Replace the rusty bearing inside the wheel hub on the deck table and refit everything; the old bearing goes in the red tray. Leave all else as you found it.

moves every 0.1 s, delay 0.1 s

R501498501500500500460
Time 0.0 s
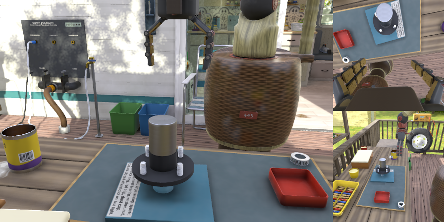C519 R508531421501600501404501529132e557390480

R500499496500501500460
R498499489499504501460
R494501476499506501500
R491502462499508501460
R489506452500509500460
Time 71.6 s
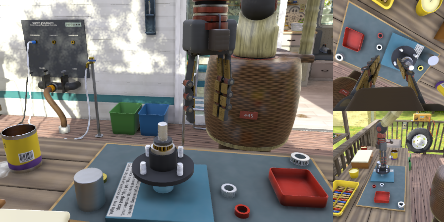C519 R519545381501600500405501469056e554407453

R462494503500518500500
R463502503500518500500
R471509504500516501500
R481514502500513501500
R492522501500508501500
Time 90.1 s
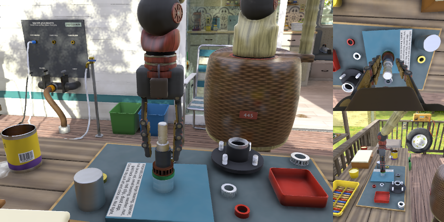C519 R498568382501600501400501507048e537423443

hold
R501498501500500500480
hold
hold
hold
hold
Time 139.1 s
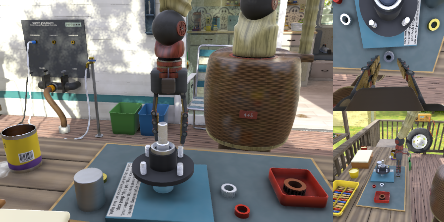C519 R503578419501600501400501508056e535417458

hold
R501498500
hold
hold
hold
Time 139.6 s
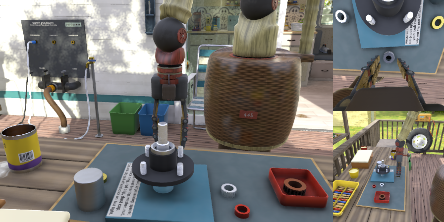C519 R503580419501600501400501508056e535418457

hold
hold
R501498500
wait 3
R500502501
R500507501
R501513500
R501516500
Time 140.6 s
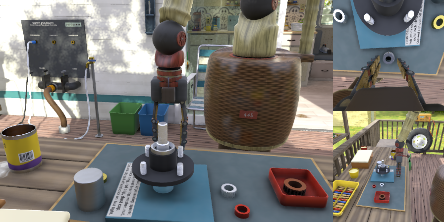C519 R502582419501600501400501508056e534420456

R501516501
R501512501
hold
R501500501
hold
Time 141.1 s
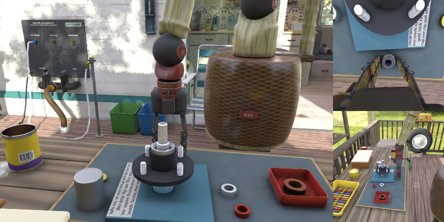C519 R502589419501600501400501508056e531425453

R501499501500500500477
hold
R501498500
hold
hold
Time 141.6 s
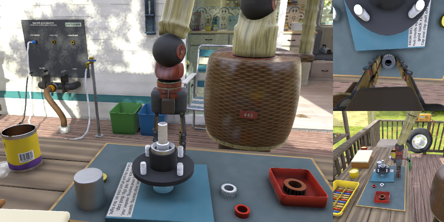C519 R502589419501600501400501508050e531425453

hold
hold
hold
hold
hold
R501494501
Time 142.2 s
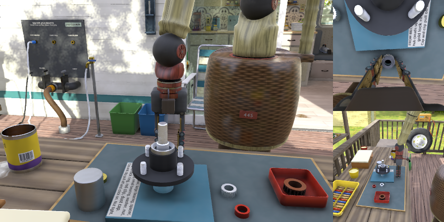C519 R502589419501600501400501508041e531425453

R501487501
R501473499
R501459498
R500448494
R499444490
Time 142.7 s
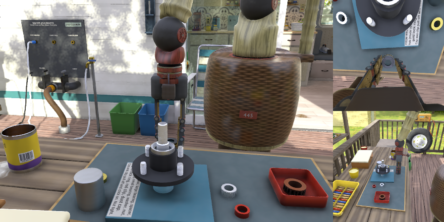C519 R502577418501600500400501508041e535418457

R498444483
R498446477
R497450470
R496454465
R494461459
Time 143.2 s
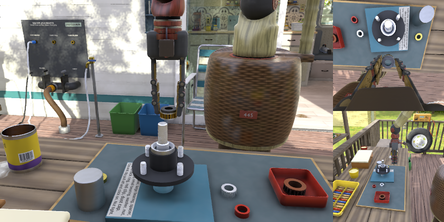C519 R501553409501600501400501508041e544405463

R494468455
R494482454
R495493457
R497505471
R499509486
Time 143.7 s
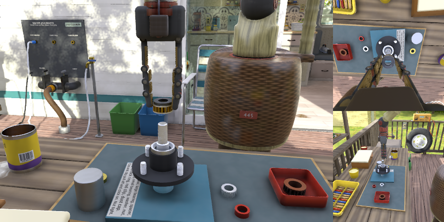C519 R498541384501600502400501508041e544407455

R500506497
hold
hold
hold
R500503501
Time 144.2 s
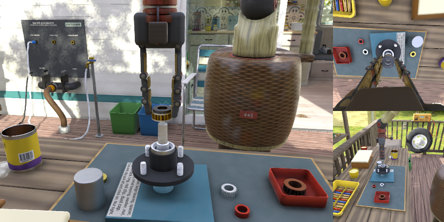C519 R497543382501600501400501508041e543410452

R501507501
R501512501
R501514501
R501514502
R501513501
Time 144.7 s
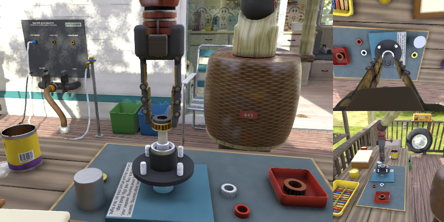C519 R497549382501600501400501508041e542413450

R501515501
R502519501
R502517501
R501513500
R501510500
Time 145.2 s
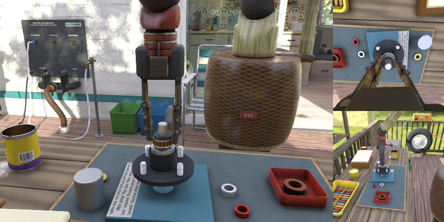C519 R498558382501600501400501508041e540417447

R501511500
R500511500
R500510500
R500511500
hold
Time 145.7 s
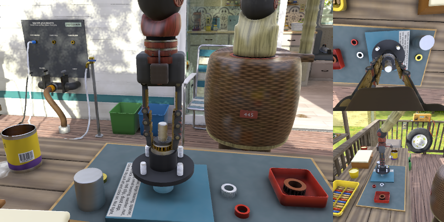C519 R498561382501600501400501508041e539420445

hold
R500505500499500500512
R501500500
R501498500
hold
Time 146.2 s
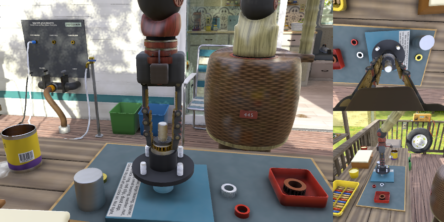C519 R498561382501600501400501508041e539420445

hold
R501497503
hold
hold
hold
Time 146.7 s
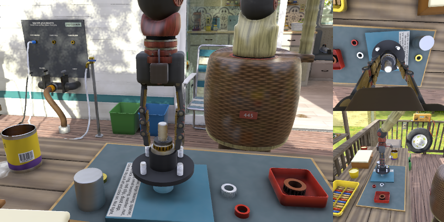C519 R498561382501600500400501508053e539419446

hold
R501492500500495500500
R501483501500489500500
R501469501500484501500
R503459502500482501494
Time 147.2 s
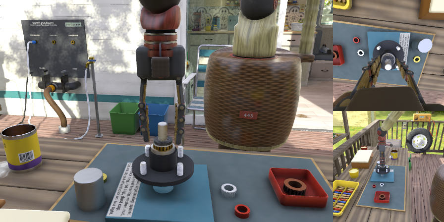C519 R498557382501600500400501498053e540417447

R510457500500482500500
R520465500500482500500
R535480499501481500500
R548495498501481500500
R552512498500481500500
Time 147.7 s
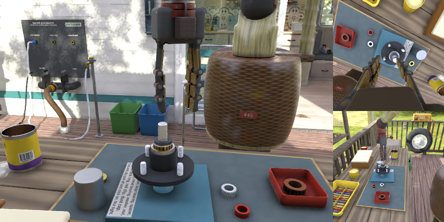C519 R508541382500600500406500465049e548407453

R549524498500482500500
R542535499500482499500
R534541499500481499500
R526547500500481499500
R520550501499481499500
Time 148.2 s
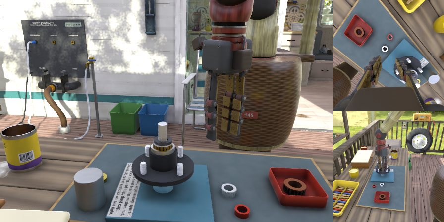C519 R530558381500600501424501435047e557410448

R513550501499482499500
R507546501499482500500
R503535501499484500500
R501522501499487500500
R500508501499493500500
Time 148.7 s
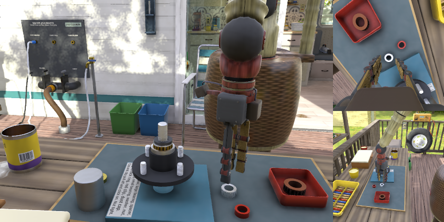C519 R536581381500600501448501415047e556424437

R500501502
hold
R500499501500500500500
hold
R499503500
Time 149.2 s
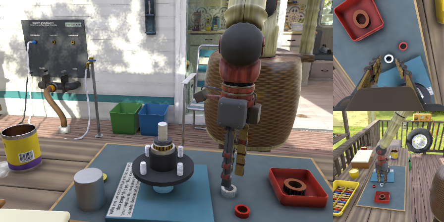C519 R536582381500600501451501413047e556425436

R499506501
R499512501
R500515500
R500515501
R500511501
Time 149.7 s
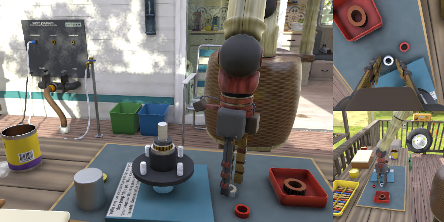C519 R536588381500600501451501413047e555429433

hold
R500500502
hold
R500499501500500500475
hold
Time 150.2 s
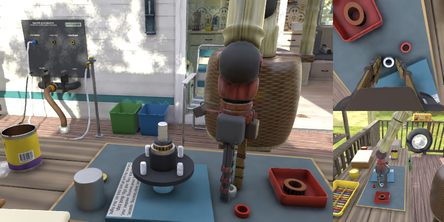C519 R535591381500600501451501413047e554431432

R500499501
hold
hold
hold
hold
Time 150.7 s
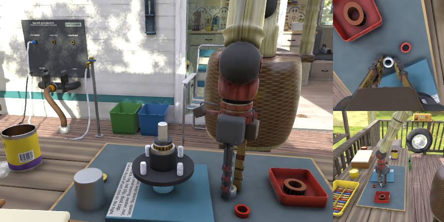C519 R535591381500600501451501413032e554432432

hold
hold
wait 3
R499498501
hold
hold
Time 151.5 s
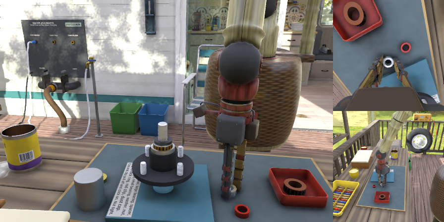C519 R535591381500600501451501413031e554432432

hold
R500494502
R499488502500499500500
R499479501500495500500
R499472501500490500500
R497465501500485500500
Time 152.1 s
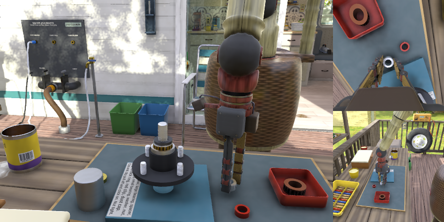C519 R535585381500600500455501410031e555429434

R495461501500482499500
R492459501500480499500
R489461501500480500500
R486462502500480500500
R484462502501480500500
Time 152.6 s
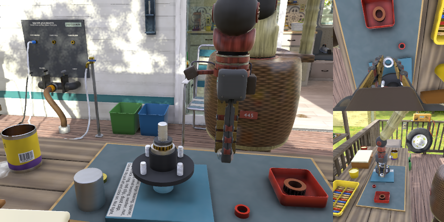C519 R531566381501600500488500401031e556416443

R481464502501480500500
R478465502500481500500
R475469503500481500500
R472471502500480501500
R469475502500480501500
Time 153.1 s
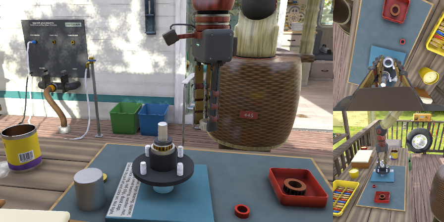C519 R520549381501600500524500403031e554408451

R467478502500481500500
R465484503500481500500
R465491503500480501500
R471499503500480501500
R479505502500481501500
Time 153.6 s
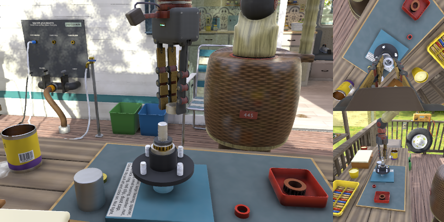C519 R503541382501600500557500418031e547408453

R488509502500483501500
R496507501500486500500
R500503501500492500500
hold
hold
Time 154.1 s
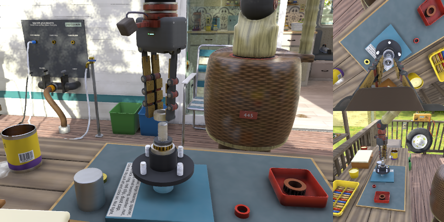C519 R498545382501600501574500433031e543411452

Re498499495
hold
R501501501
R502505501
R502507501
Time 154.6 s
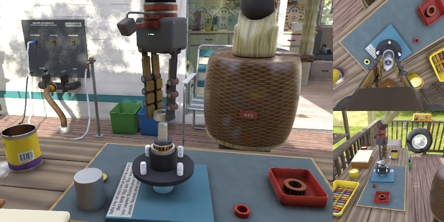C519 R498545382501600501574500433031e543411451

R501507501
R501508501
R501510501
R501511501
R501511501
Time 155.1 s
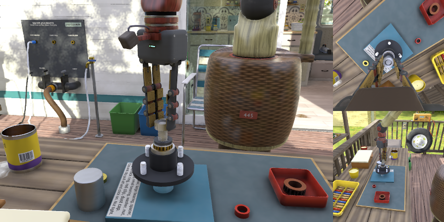C519 R498551382501600501574500433031e542413449

R501510501
R501509501
R501506501
hold
hold
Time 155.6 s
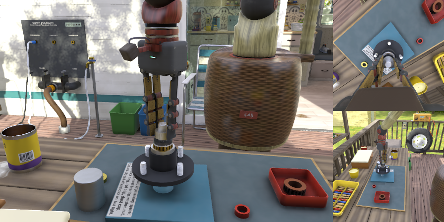C519 R498556382501600501574500433031e541416447

R500501501500508500500
R499500501500519500500
R499500501499535500500
R499500501500549500500
R499500501500557500500
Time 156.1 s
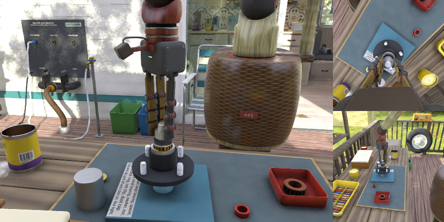C519 R498556382501600501546500411031e541416447

R499500502500558500500
R499500502500558500500
R500500502500558500500
R500500502500558500500
R500500502500558500500
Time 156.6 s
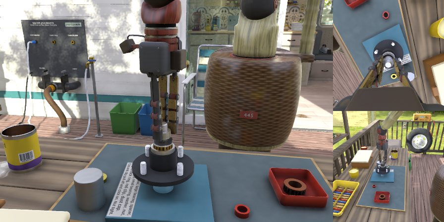C519 R498556382501600501447501415031e541416448

R500500502500558500500
R500500502500559500500
R500500502500559500500
R500500502500558500500
R501500501500558500500
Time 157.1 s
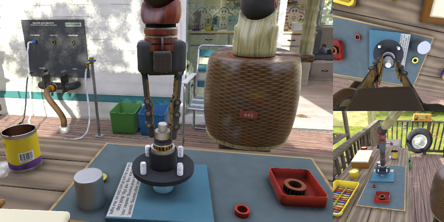C519 R498556382501600500400501504031e541416448

R501500501500558500500
R501500501500558500500
R501499501500558500500
R501499501500559500500
R501499501500559500500
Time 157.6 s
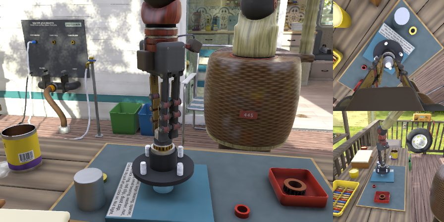C519 R498556382500600501452500588031e541416448

R500499500500558500500
R500499500500557500500
R500499500500558500500
R500499500500558500500
R500499500499558500500
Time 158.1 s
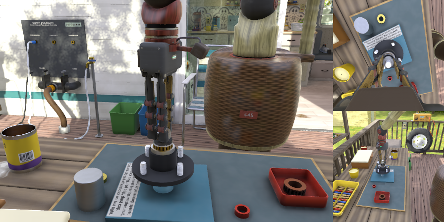C519 R498556382501600501553499585031e541416448

R500499500499558500500
R500499500500558500500
R499499500500557500500
R499499500499557500500
R499499501499554500500
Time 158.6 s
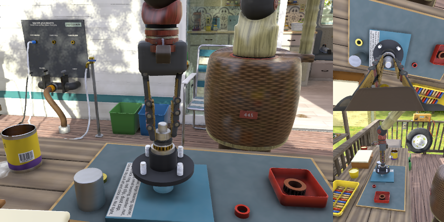C519 R498556382501600501600499498031e541416448

R499499501500535500500
R499499501500514500500
hold
hold
R499498501500500500510
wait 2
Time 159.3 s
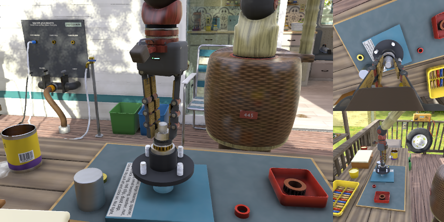C519 R498556382501600501590500457031e541416448

hold
hold
hold
hold
R501498501500498500500
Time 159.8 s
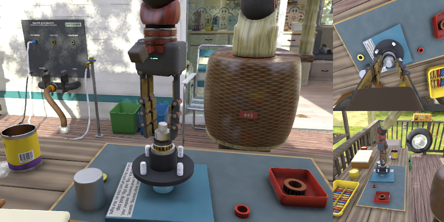C519 R498556382501600501590500457042e541416448

R501498501500491500500
R501498501500482500500
R501498501499466500500
R501498501499451500500
R501498501500444501500
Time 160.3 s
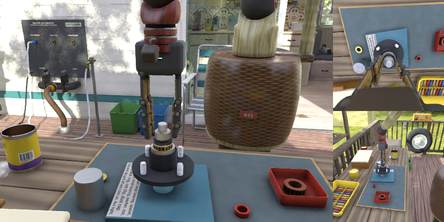C519 R498556382501600500600499493041e541416448

R501498501500443501500
R501499501500442500500
R501499501500442500500
R501499501500443500500
R501498501500443500500
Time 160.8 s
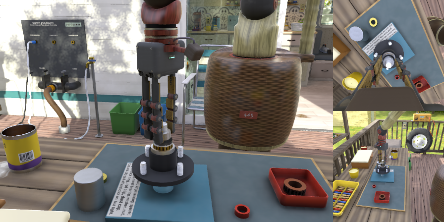C519 R498556382500600500557499582041e541416448

R500498501500442500500
R500498501500442500500
R501498501500443500500
R501498501500443500500
R501498501500442500500
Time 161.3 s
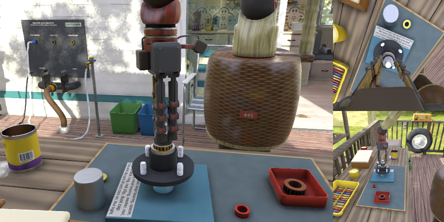C519 R498556382501600500467500595041e541416448

R501498501500442501500
R501499501500443501500
R501498500500443500500
R501498500500442500500
R500498501500442500500
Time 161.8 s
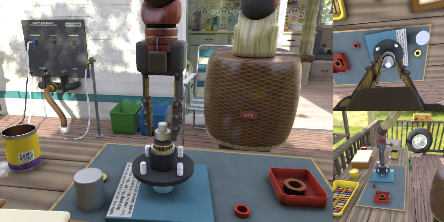C519 R498556382501600501402500520041e541416448

R501499501500443500500
R501498501500443500500
R501498501500442500500
R501498501500442500500
R501499501500443500500
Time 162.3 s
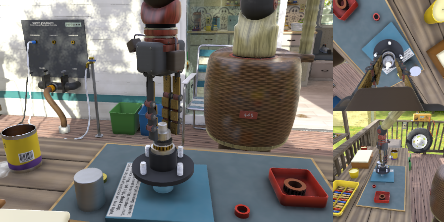C519 R498556382501600501434501425041e541416448

R501498501499443500500
R500498500499443500500
R500498501500442500500
R501499501500442501500
R501498501500446500500
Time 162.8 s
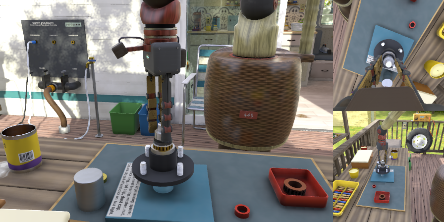C519 R498556382501600501541501409042e541416448

R501498501500466500500
R501498501500487500500
hold
R501498500499500500480
hold
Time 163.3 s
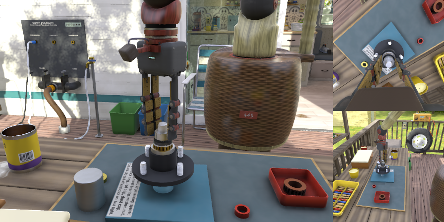C519 R498556382501600501574500433042e541416448

hold
hold
hold
hold
hold
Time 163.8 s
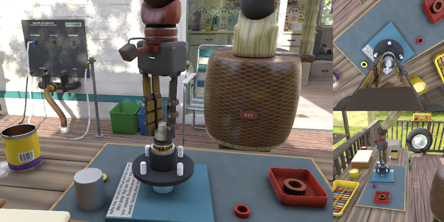C519 R498556382501600500574500433032e541416448

hold
R500498501500502500500
R500499501500508500500
R500500501500518500500
R500500501500535500500
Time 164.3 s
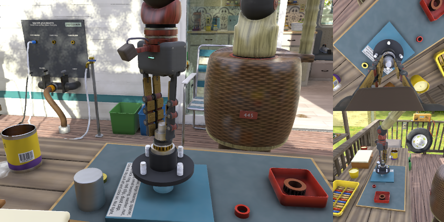C519 R498556382501600500569500427031e541416448

R500500501500549500500
R500500501500556500500
R501500501500558500500
R501500501500558500500
R501500501500558500500
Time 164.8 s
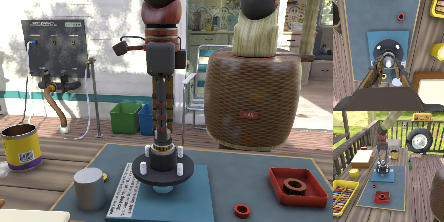C519 R498556382500600500485500401031e541416448

R500500501500558500500
R500500501500558499500
R500500501500558500500
R500500501500558500500
R500500500500558500500
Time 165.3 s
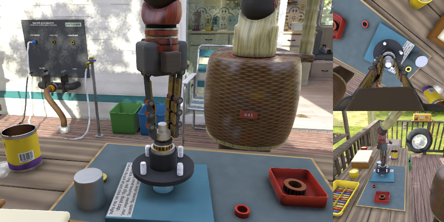C519 R498556382500600501407500463031e541417448

R500499500500558500500
R500499500500558500500
R500499500500558500500
R500499500499558500500
R500499500499559500500
